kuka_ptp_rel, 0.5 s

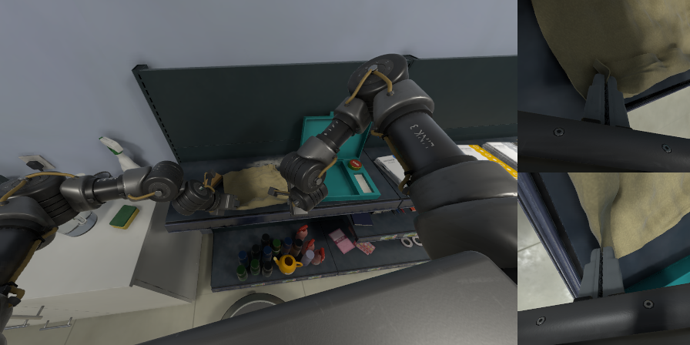R joints 101 17 -132 135 -68 -41 125, 439 -209 20, 43 -5 -90, 89 -14 44, 2. L joints 74 24 -94 115 -49 -32 140, 474 -6 22, 29 -53 -80, -48 -80 35, 2. Torso joints 860. Base. Head -13 49. Camera 127 -17 578, 65 -14 -75, -22 -98 0

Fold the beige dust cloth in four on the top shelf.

R: PTP_REL {A1 0.06, A2 -0.11, A3 -0.01, A4 0.04, A5 -0.04, A6 0.06, A7 0.15}
R: GRIP(0.0)
L: PTP_REL {A1 5.25, A2 -1.36, A3 -4.04, A4 -2.37, A5 1.44, A6 10.11, A7 -40.70}
L: GRIP(0.1)
